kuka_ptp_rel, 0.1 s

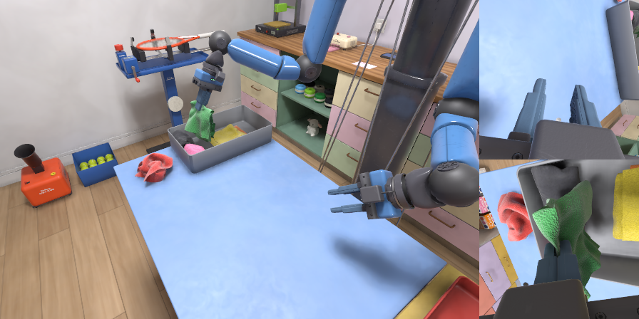R joints 29 4 111 13 -91 64, 500 -396 183, 45 0 -89, -89 0 -45, 4. L joints 22 -8 106 52 -93 -32, 437 170 147, 32 -72 -61, -40 -69 60, 30. Torso joints 777. Base. Camera 850 402 607, -42 -66 -62, -83 56 -3

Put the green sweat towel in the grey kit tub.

R: PTP_REL {A1 0.56, A2 -1.37, A3 -0.43, A4 1.15, A5 3.36, A6 -1.05}
R: GRIP(6.6)
